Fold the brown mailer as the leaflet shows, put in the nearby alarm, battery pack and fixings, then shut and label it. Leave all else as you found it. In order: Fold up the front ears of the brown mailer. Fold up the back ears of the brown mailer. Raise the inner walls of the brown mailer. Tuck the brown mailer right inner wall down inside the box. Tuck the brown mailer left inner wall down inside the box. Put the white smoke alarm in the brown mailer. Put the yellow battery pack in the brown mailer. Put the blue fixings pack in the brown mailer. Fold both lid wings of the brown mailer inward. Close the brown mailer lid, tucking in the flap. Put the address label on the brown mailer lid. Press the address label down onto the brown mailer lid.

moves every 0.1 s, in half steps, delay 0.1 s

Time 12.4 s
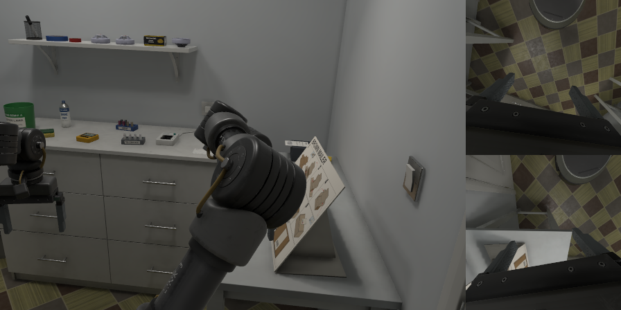C520 R509614425500600500401500486110e509551362 L386623439500600500401500486110e351552373

hold
R500496500 L500496500
R500488500e500488500 L500488500e500488500
R499476498e502476499 L500476500e500476500
R499464498e502464499 L499464498e498462501
R499454498e498456501 L499456498e500458500
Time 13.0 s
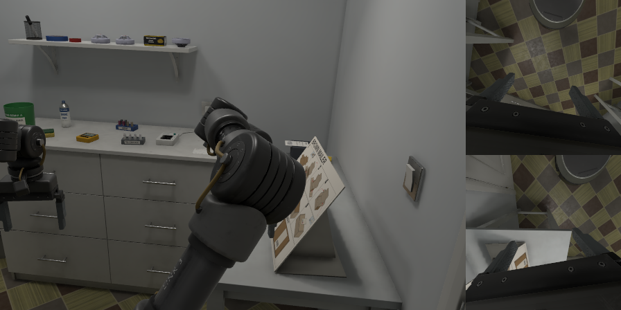C520 R509612425500600500401500486110e509549362 L386620439500600500401500486110e351550373

R500444500e492450502 L500446500e501452497
R500444500e491448500 L498444501e503452496
R500448500e496452500 L498448501e501454497
R500454500e500456500 L499454498e500456500
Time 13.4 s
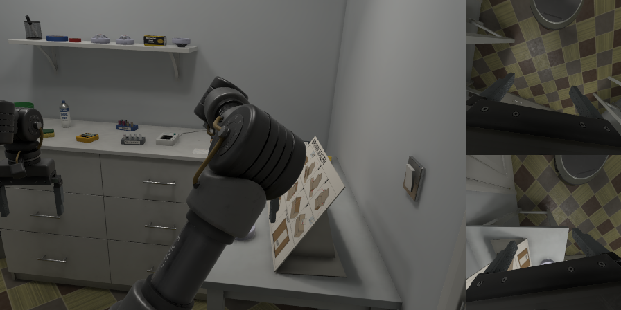C520 R510602425500600500401500486110e508539362 L386610439500600500401500486110e352541373

R500458500e503458501 L500458500e498456501
R500458500e502456499 L500458500e498456501
R498456501e500454500 L500456500e500456500
R498454501e498454501 L500454500e500454500
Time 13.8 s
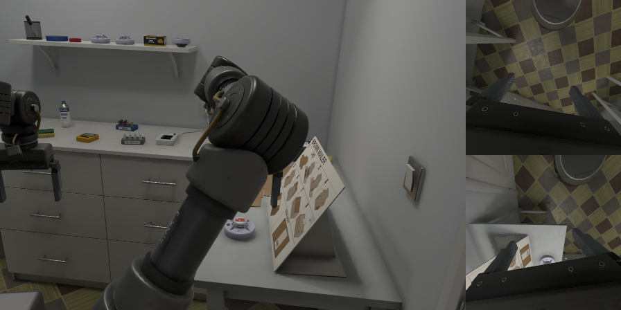C520 R510593425500600500401500486110e508530362 L386601439500600500401500486110e352532373

R499452498e500454500 L500452500e500454500
R499454498e500454500 L500454500e500454500
R500456500e500456500 L500456500e500454500
R500458500e503456501 L499458498e500456500
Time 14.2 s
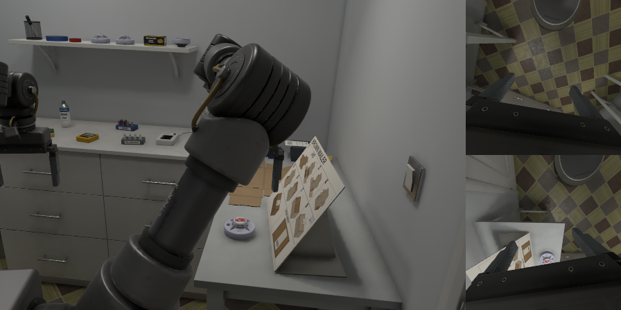C520 R509583425500600500401500486110e508521362 L386591439500600500401500486110e352523373

R500456500e502456499 L497456499e498454501
R500456500e502456499 L500456500e498456501
R500454500e500456500 L500456500e500456500
R500454500e500456500 L500456500e500456500
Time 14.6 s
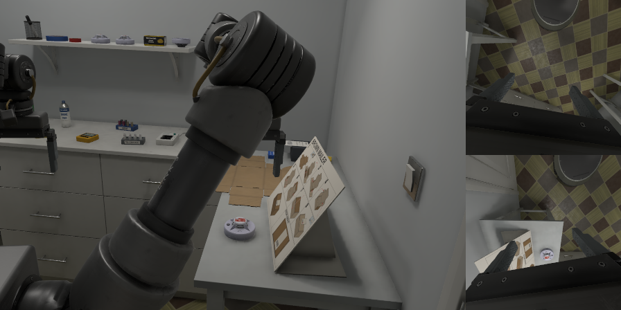C520 R509575425500600500401500486110e508512362 L386583439500600500401500486110e352514373

R500462500e504458500 L500460500e498456501
R499472498e511466499 L500470500e497460504
R499484498e511480499 L499484498e497476504
hold
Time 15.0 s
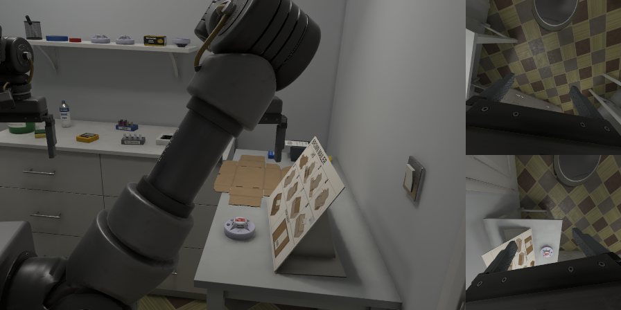C520 R509567425500600500401500486110e509504362 L386575439500600500401500486110e352505373

hold
hold
hold
hold
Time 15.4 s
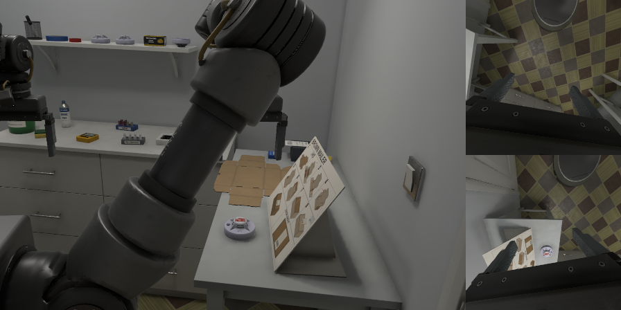C520 R510566425500600500401500486110e509503362 L386575439500600500401500486110e351504373

B501500500
B504500501
B509500501
B515500502
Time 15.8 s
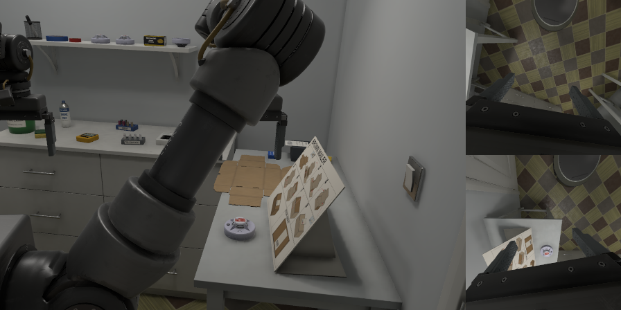C520 R509566426500600500401500486110e509503363 L386574439500600500401500486110e351504374

L498502505 B520500503
B525500503
B530500504
R499500503 B534500505
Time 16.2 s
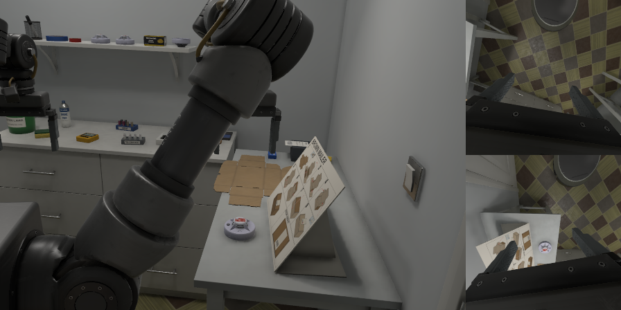C520 R507566436500600500401500485110e508503371 L383574449500600500401500485110e350504381

B538500505
B543500505
B547500506
B551500507
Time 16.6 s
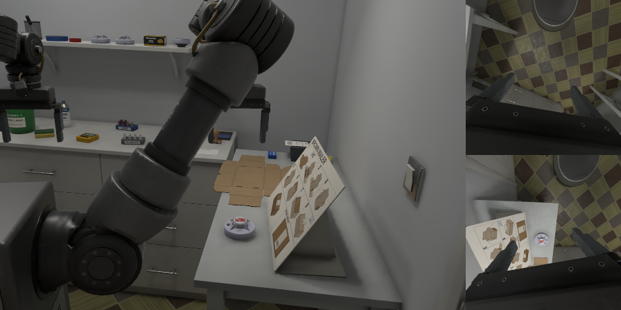C520 R503566455500600500401500484110e505503389 L379574465500600500401500484110e346504397

B554501508
B558501508
B561500507
B564500506
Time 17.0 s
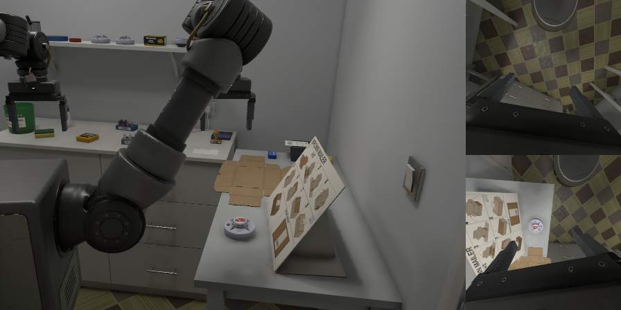C520 R496566481500600500402500481110e499503415 L372574489500600500402500482110e341504419

B567501509
B569501510
B571501508
B573501508
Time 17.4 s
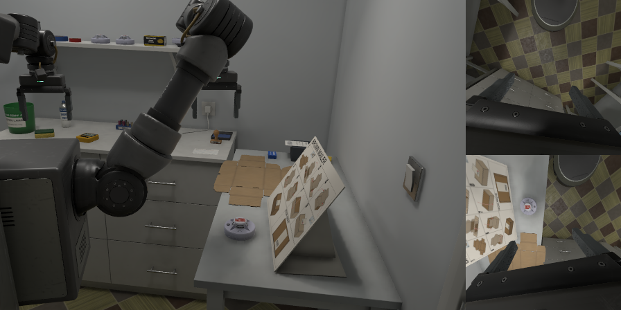C520 R487566512500600500402500479110e493503445 L363574517500600500402500479110e334504445

B573501508
B574500508
B576500509
B575501510
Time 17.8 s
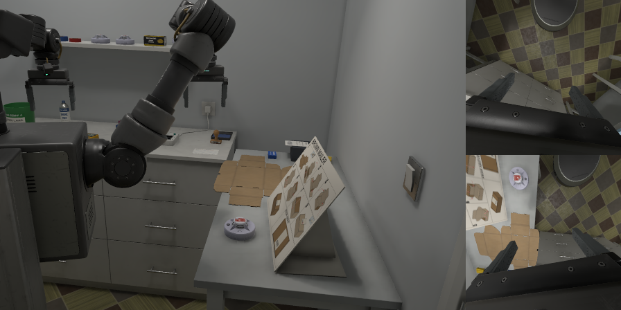C520 R477566546500600500403500477110e484503479 L353574548500600500403500477110e326504475

B577501511
B576501509
B574501509
B573501509
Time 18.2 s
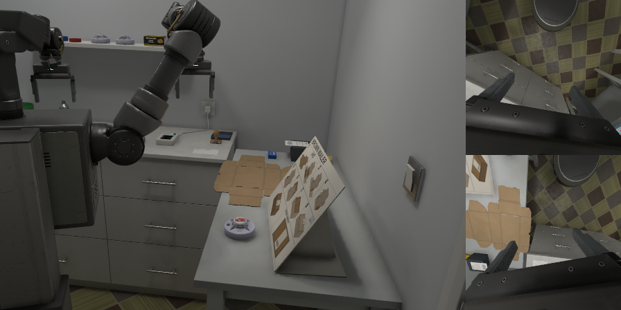C520 R465566581500600500404500473110e474503514 L341575579500600500404500474110e316504505

B573500508
B570500507
B567501509
B566501510
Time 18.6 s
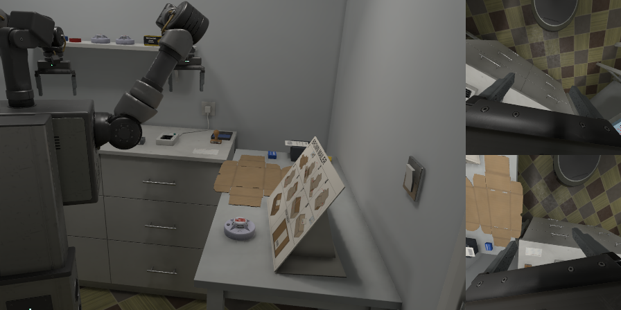C520 R454566613500600500404500471110e464503546 L330574608500600500404500471110e306504534

B563501507
B561500506
B557500507
B554500507
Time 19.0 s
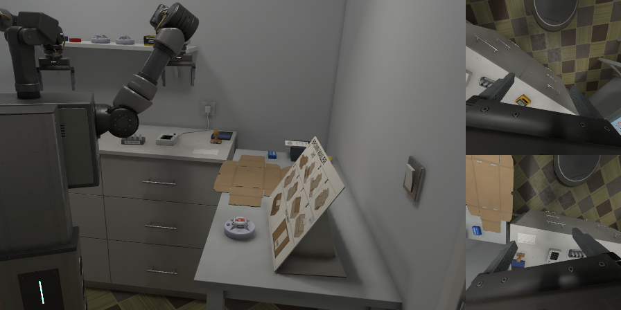C520 R442566641500600500405500469110e454503575 L318575633500600500405500469110e297504559

B549500507
B546500506
B541500506
B537500506
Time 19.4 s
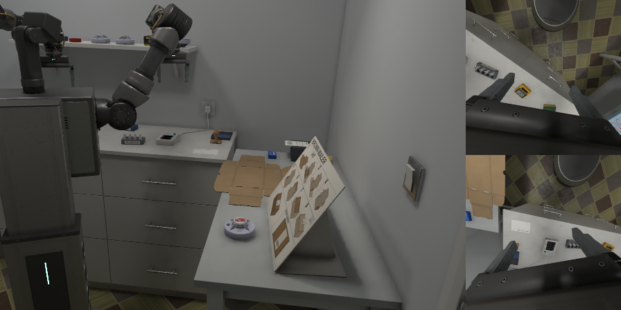C520 R433566662500600500406500467110e446503598 L309574652500600500406500467110e289504578

B533500505
B528500504
B524500503
B518500502
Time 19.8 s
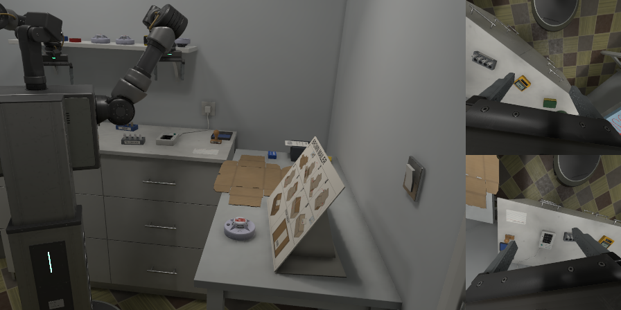C520 R427566676500600500406500466110e440503613 L303575664500600500406500466110e284504591

B513500502
B508500501
hold
hold
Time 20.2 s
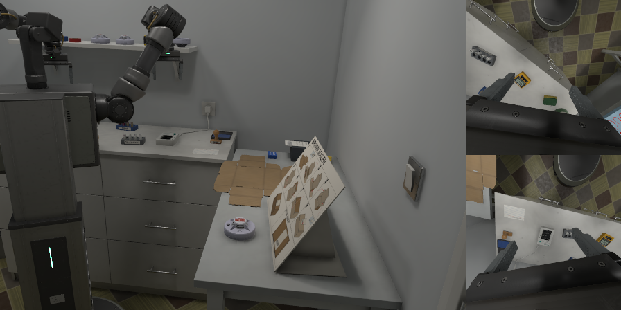C520 R425566681500600500406500465110e438503619 L301574669500600500406500466110e281504597

hold
B501500499
B502500495
B503500489
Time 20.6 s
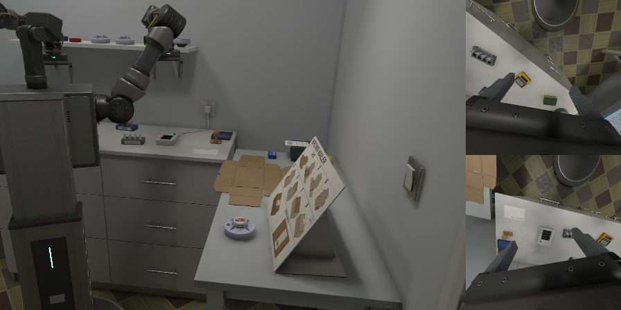C520 R425566681500600500406500466110e438503619 L301574668500600500406500466110e281504597

B504500482
B506500476
R504500498 B507500470
L503500501 B508500465
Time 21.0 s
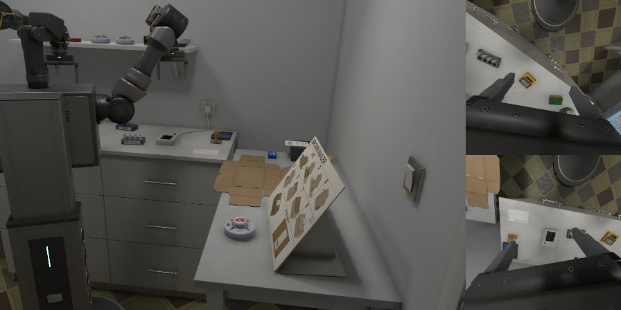C520 R432566678500600500404500471110e441503616 L308574673500600500404500471110e283504601

B510500459
B512499454
R502500499 B513499448
R502500499 B513499445
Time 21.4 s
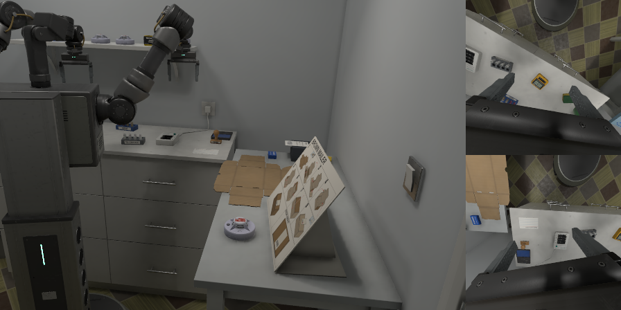C520 R447566669500600500401500484110e447503608 L323574680500600500401500484110e289504612

B515499440
B516499435
L502500499 B517499432
R502500499 B517499429
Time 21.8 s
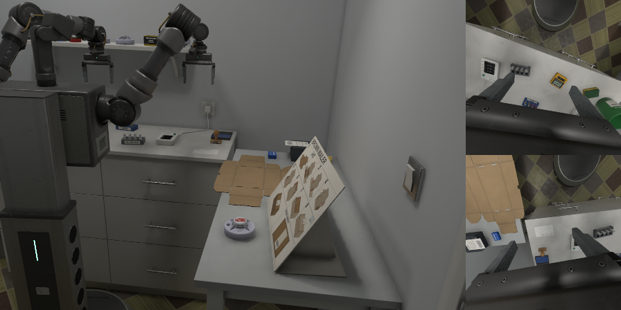C520 R466566654500600500400500502110e455503594 L346574687500600500400500502110e299504626

B518499425
B519498422
B520498420
B520498419
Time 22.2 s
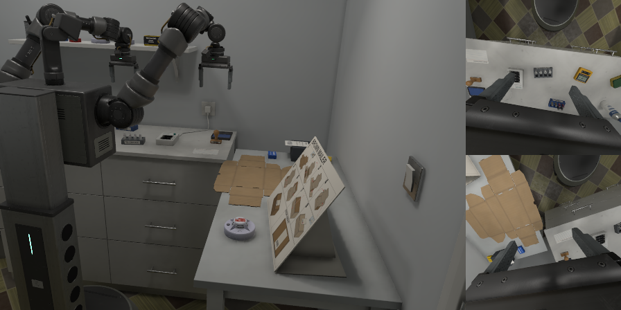C520 R485566630500600500403500525110e460503574 L376574690500600500403500525110e316504641

B520498418
B521498415
B522498415
R499500498 B521498415
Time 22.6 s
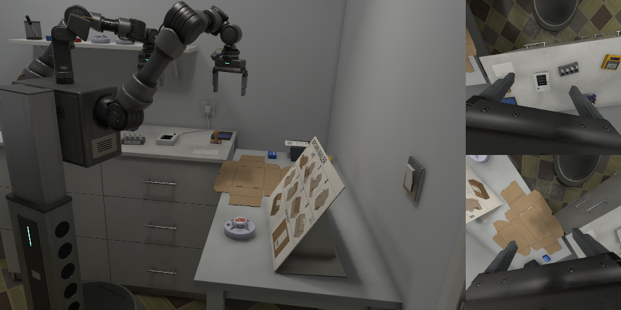C520 R499566600500600500412500548110e461503552 L408574685500600500412500548110e338504652

B521498414
B521498415
L499498498 B521498416
B520498416
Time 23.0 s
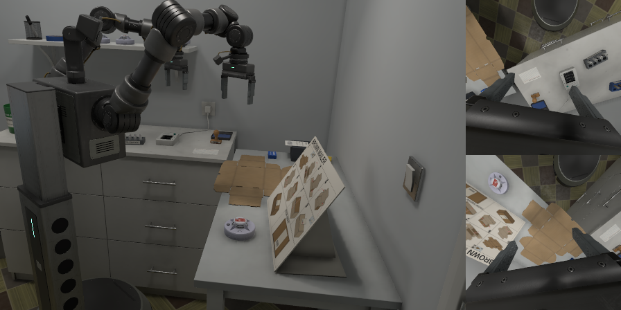C520 R505566566500600500428500569110e456503530 L439574672500600500428500569110e363504658

B520498419
B520498420
B519498423
B518498426
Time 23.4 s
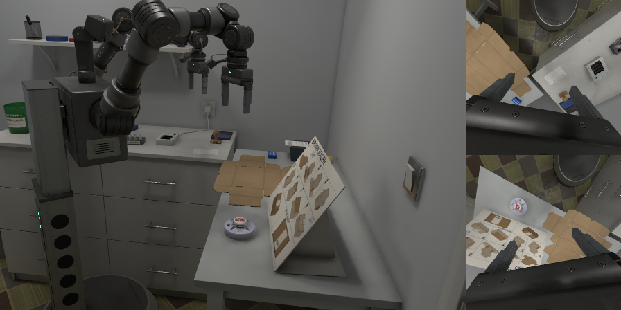C520 R502566534500600500447500585110e446503510 L465574652500600500447500585110e388504658

B517498430
B516498435
B515498437
B514498441
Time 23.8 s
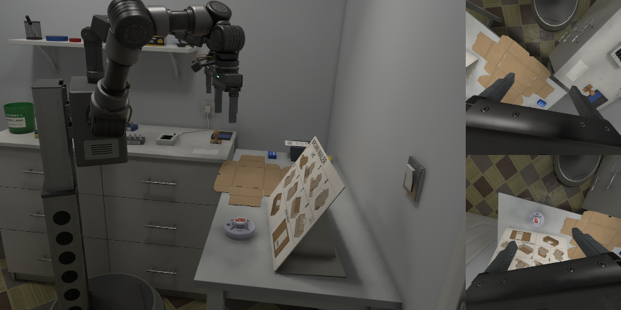C520 R494566508500600500465500594110e434503496 L482574631500600500466500594110e408504652

R501500502 B513498447
B512499451
L499500503 B511499457
R499498503 B509499461
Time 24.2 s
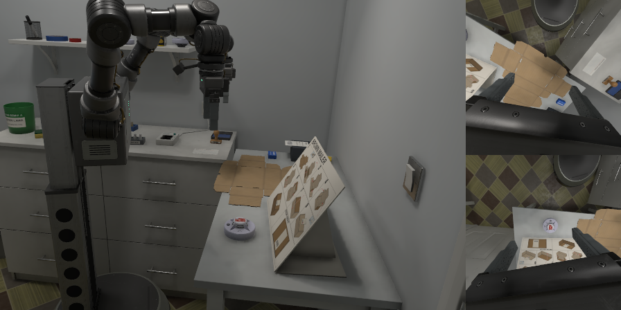C520 R485566489500600500481500598110e423503487 L492574613500600500481500598110e423504645

B508499466
B506499471
B505499477
R501500502 L499500503 B504499484
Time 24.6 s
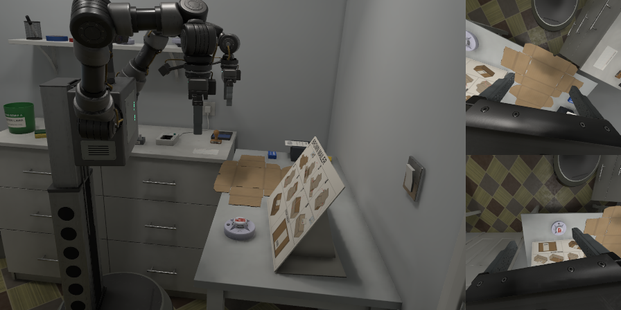C520 R478566479500600500490500599110e415503482 L497574602500600500490500600110e432504640

B502499489
L500500504
hold
hold
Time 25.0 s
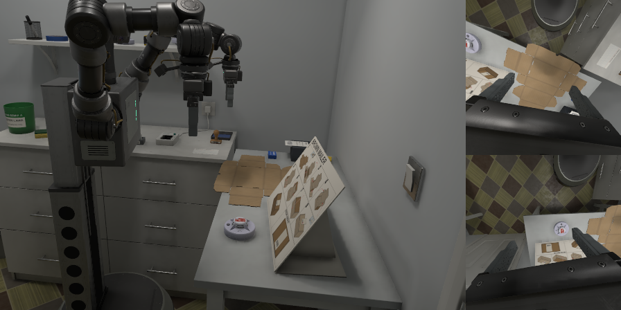C520 R476566477500600500492500600110e413503481 L498575599500600500493500600110e434504638

hold
hold
hold
hold
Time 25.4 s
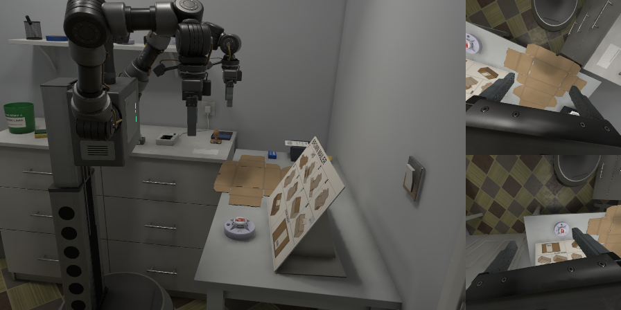C520 R475566477500600500493500600110e413503481 L497574599500600500493500600110e434504638

hold
B500500500
hold
R497500499504500498500
R493502499507498497500
R488504499512498497500
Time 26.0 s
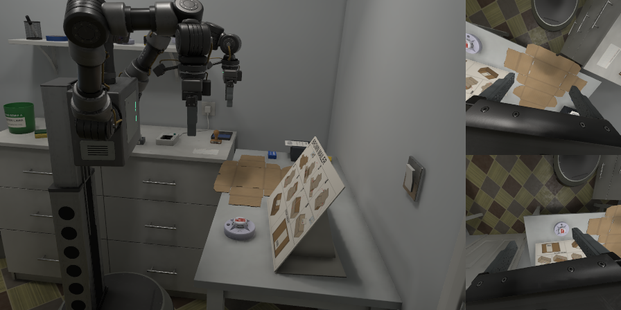C520 R475566477500600501493499600110e412503481 L497574599500600500493500600110e434504638

R485504501513496496500e473512475
R481506502517496494500e466516470
R480506505521494492500e459522462
R477510509525492492500e455530453
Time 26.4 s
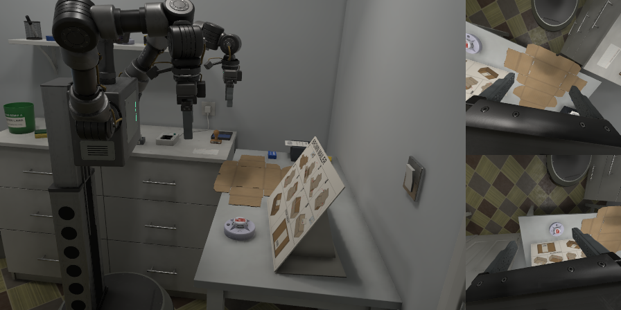C520 R473567477504599510490490599110e407506475 L497574599500600500493500600110e434504638

R477510511529490491500e453538447
R475512517532488489500e451548444
R473512522536484487500e450556442
R473510531538480486500e451566439
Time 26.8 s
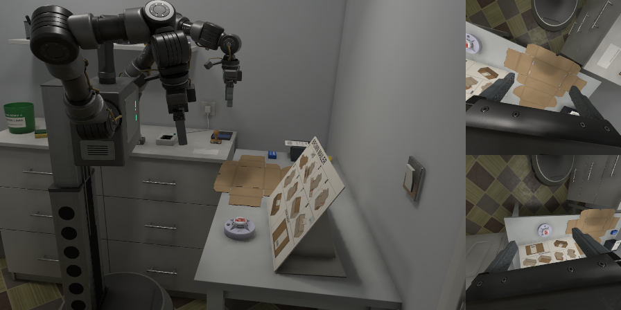C520 R468569479509595530482472594110e398513465 L497574599500600500493500600110e434504638

R472508538541476483500e455576438
R471508547542472482500e462586439
R470506554542468482500e471594440
R469500561542464482500e484600443
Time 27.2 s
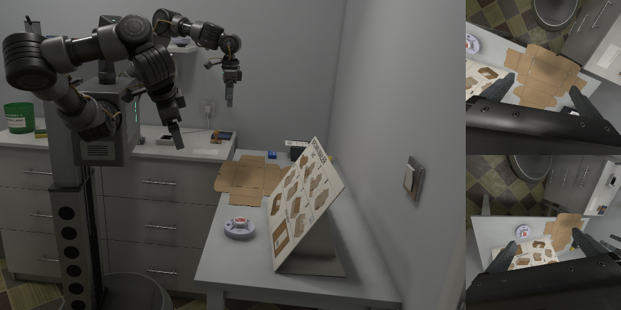C520 R462571486512582556464451579110e388528453 L497574599500600500493500600110e434504638

R469498564543458479500e497606448
R468498567542454476500e509610454
R471500565538452473500e526612461
R481504562534454470500e541608469
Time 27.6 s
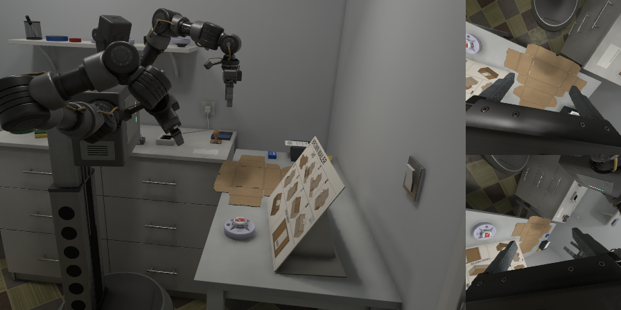C520 R456571499504560580437440549110e387549442 L497574599500600500493500600110e434504638

R494514561533454467500e558606477
R511524559527458465500e574592487
R527536560525462464500e585582497
R541544567521466461500e592572507
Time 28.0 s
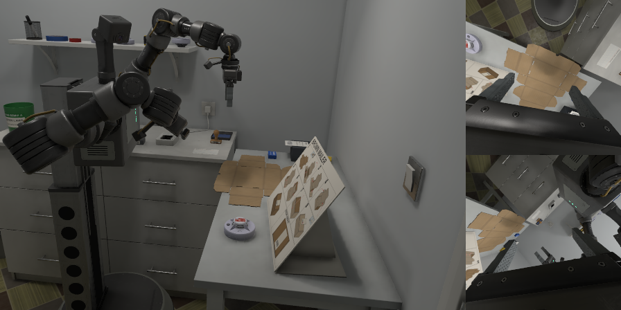C520 R454574511488543590414450512110e397570437 L497574599500600500493500600110e434504638

R549548574516468459500e601554516
R548548581509468458500e608534526
R544548588504466458500e611514533
R538548593499464456500e613500541
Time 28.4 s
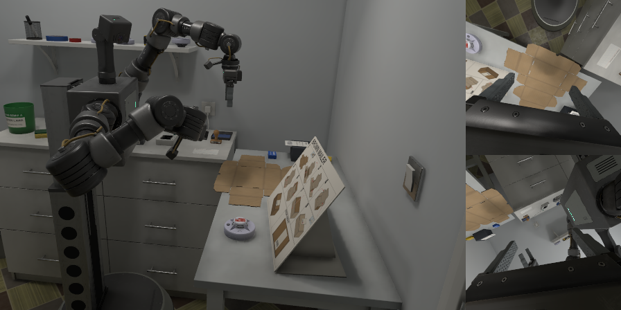C520 R463583525477537590404476486110e418581440 L497574599500600500493500600110e434504638

R532546594496464455500e605484547
R524546591492462455500e599464554
R517546583487462455500e591450556
R516546570483462455500e580434561
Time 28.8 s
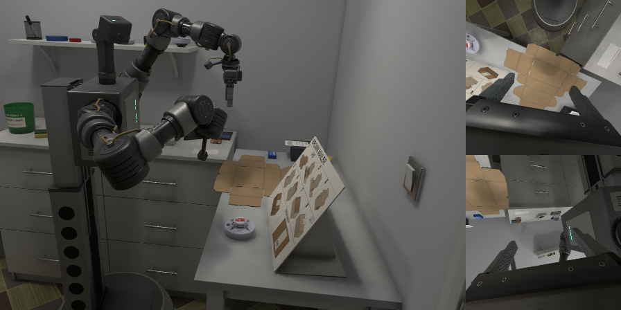C520 R470593544467547582408505460110e440579449 L498574599500600500493500600110e434504638

R515546559478462453500e572426563
R515544546476462454500e560418565
R516542530474462455500e547414566
R520540515473464458500e534410566
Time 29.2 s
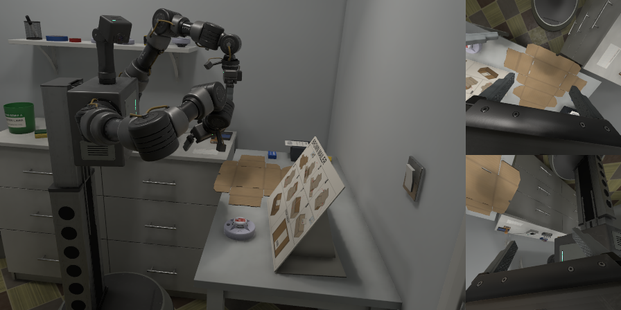C520 R473602557465568564427524435110e455564462 L497574599500600500493500600110e434504638

R525534501469466459500e524410564
R528528489468468462500e514412562
R530520479469470464500e503412561
R533514471468472466500e494414556
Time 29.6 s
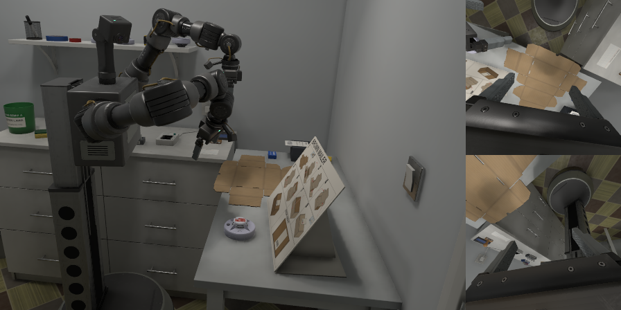C520 R478609557474588541453526415110e461547475 L497574599500600500493500600110e434504638

R534506464470474470500e490422554
R532500460472478474500e486430549
R531496458473482475500e483438544
R529492459474484479500e480444541
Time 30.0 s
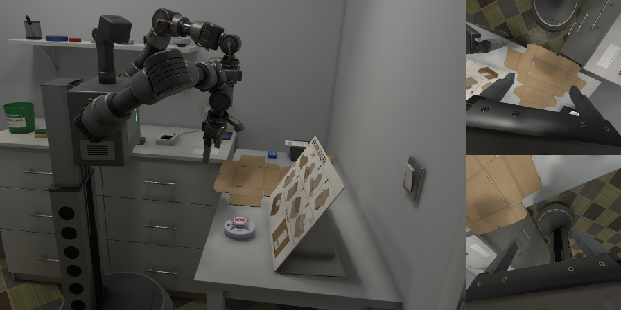C520 R485611551488598518474514404110e459531485 L497574599500600500493500600110e434504638

R527488463476486483500e482452535
R520486468480488485500e482460531
R517486472483490488500e485468525
R512490479488494493500e488476517
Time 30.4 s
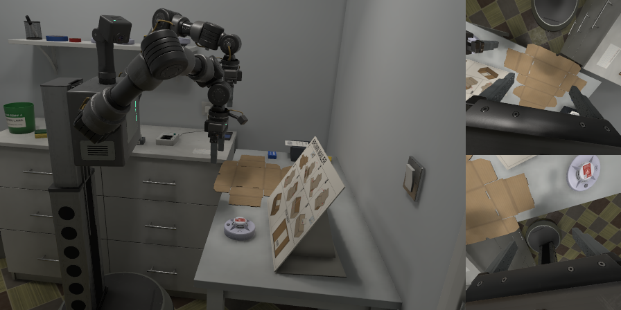C520 R490609543500600501485501401110e455521493 L497574599500600500493500600110e434504638

R508492485491496495500e493484512
R505496491496498495500e495492507
R503498496
hold
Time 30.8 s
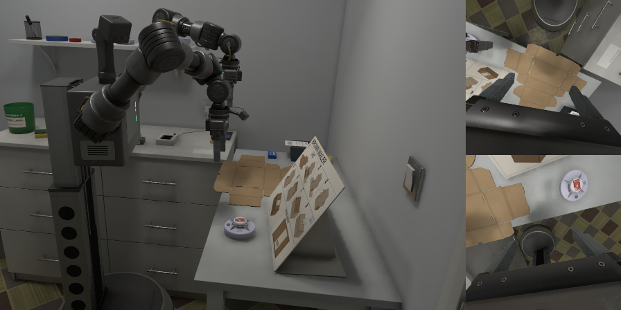C520 R492607540504600494489495401110e453518495 L497574599500600500493500600110e434504638

hold
R500510509500500500460 L500500500500454500460
R502522517500500500460 L500500500500408500460
R501528521500500500460 L500500500500384500460
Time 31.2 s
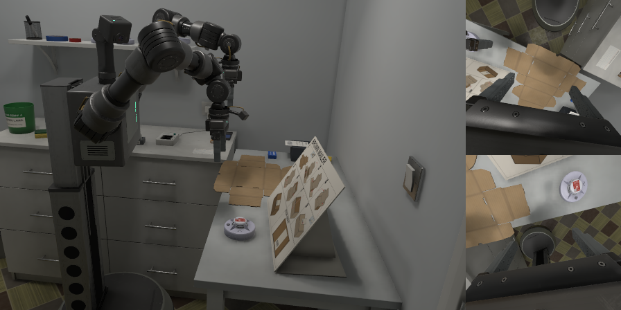C520 R492608540505600494489495401110e454518495 L497574599500600500483500599110e434504638

R504528522500500500460e528522511 L501500502500382500460
R503526521500500500460e530530508 L500500500500380500460
R503526521500500500460e528528509 L500500500500380500460
R502526519500500500460e522520514 L499500498500382500460
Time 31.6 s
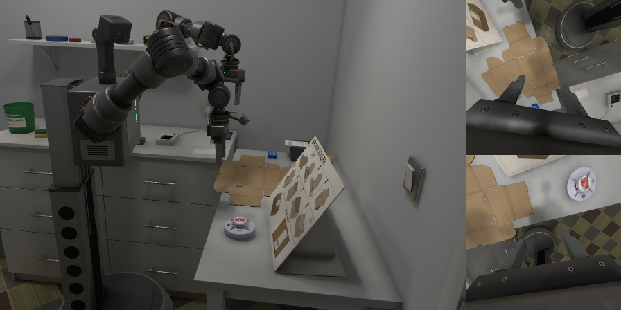C520 R493613544505600494489495401070e459522498 L497574599500600500416500554069e438507639

R501528521500500500460e522514518 L498500501500380500460
R502528523500500500460e520514519 L498500501500382500460
R501526521500500500467 L499500503500380500500e512510492
R503526521 L500502500501380502500e501504493
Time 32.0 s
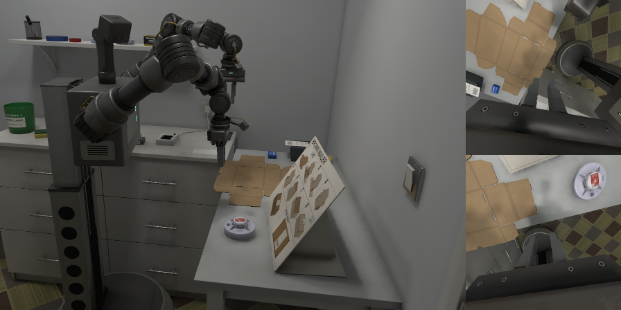C520 R493619548505600494489495401019e464525501 L497574599500600500403500475011e442510638

R503526521 L500500500501380502500e498498496
R501528521 L499498498502380499500e497500499
R503526521 L500504504502390499500e501502506
R503526521 L504532531501428497500
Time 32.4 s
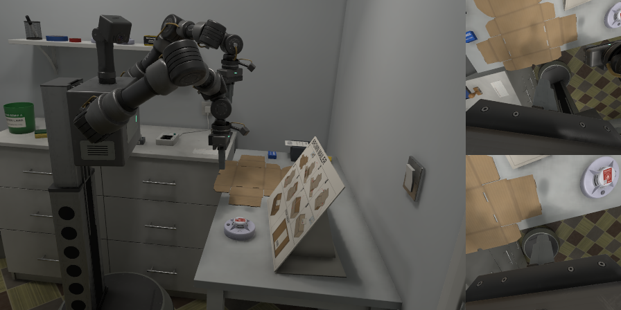C520 R494624552505600494489495401000e467529505 L497574599500600500453500411000e443510637

R503526521 L510564562501468497500
R502528523 L512582581
R503528525 L512584585500498500500
R503526521 L510584582502498499500
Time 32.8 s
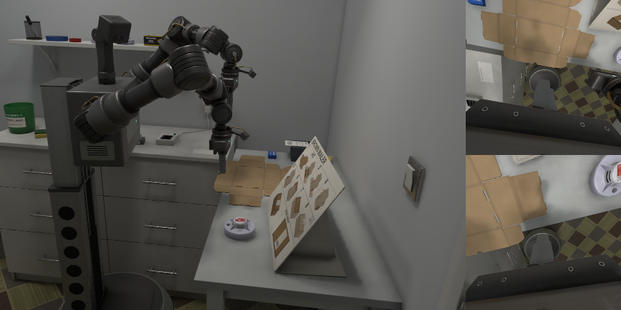C520 R495630556505600494489495401000e471532509 L499585609501600501484501401000e449513651

R502526519 L509582575
R502526519 L509580573501498497500
R502528519 L510582577
R503526521 L510584582501498497500
